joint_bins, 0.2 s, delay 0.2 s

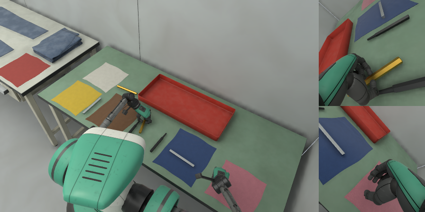R joints 13 111 -32 133 56 -28 52, 403 -330 96, 0 0 -100, 98 17 0, 27, tips 15 26 125, 21 67 126, 4 68 125, -13 68 121, -28 70 109. L joints 51 19 -16 54 62 -87 -77, 594 211 6, 0 -1 -100, -19 98 -1, 5, tips 18 -32 107, 18 -60 108, 6 -44 69, -10 -41 62, -21 -40 56. Torso joints 253. Base. Camera -202 -317 1274, 58 31 -76, 49 -87 3

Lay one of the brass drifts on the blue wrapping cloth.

128 128 128 128 128 128 128 69 128 128 128 128 128 128 128 128 128 128 128 128 128 128 128 128 129 128 131 128 126 130 0 128 126 128 128 130 127 128 128 127 128 127 127 128 128 127 128 128 128 128
